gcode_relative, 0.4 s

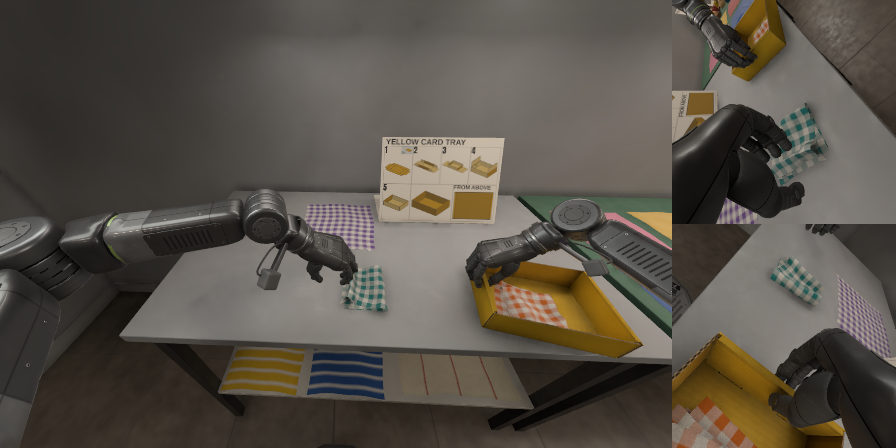R 478 -349 895, 0 0 -100, 13 99 0, 5, tips 15 36 124, 21 56 125, 4 56 125, -13 54 121, -27 53 110. L 440 25 943, 21 1 -98, -2 100 0, 38, tips 15 -20 124, 21 -73 125, 4 -73 126, -13 -73 122, -28 -76 109. Base. Head 2 34. Camera 119 1 1356, 78 3 -62, 4 -100 0

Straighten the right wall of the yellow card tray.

T1 G91 G1 X-0.2 Y20.4 Z-0.1 A0.1 B0.0 C3.6 S0.0
T2 G91 G1 X0.0 Y0.0 Z0.0 A0.0 B0.0 C0.0 S37.9
